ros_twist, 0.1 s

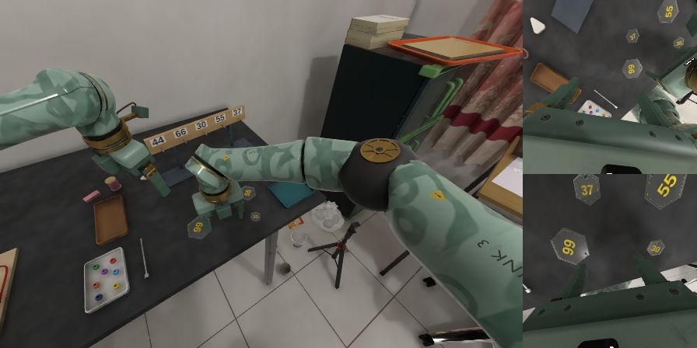R 460 148 45, 1 0 -100, 55 -84 1, 82. L 460 314 182, 9 -6 -99, -39 -92 2, 105. Camera 185 10 524, 69 9 -71, 13 -99 0

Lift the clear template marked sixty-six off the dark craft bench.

right_twist: {linear: {x: -0.022, y: 0.079, z: 0.021}, angular: {x: 0.18, y: -0.32, z: -0.10}}
right_gripper: {position: 0.082}
left_twist: {linear: {x: 0.066, y: 0.104, z: 0.043}, angular: {x: 0.00, y: 0.00, z: 0.00}}
left_gripper: {position: 0.065}
